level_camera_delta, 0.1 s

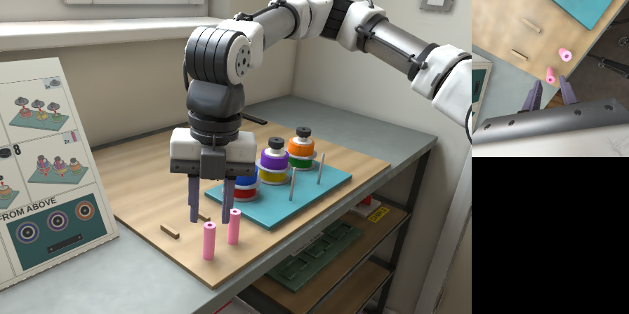R -15 315 494, 0 100 0, 100 0 4, 34. Base. Camera 404, 3 41 91, 100 -7 0

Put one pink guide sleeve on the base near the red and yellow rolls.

R501508500 B500500500
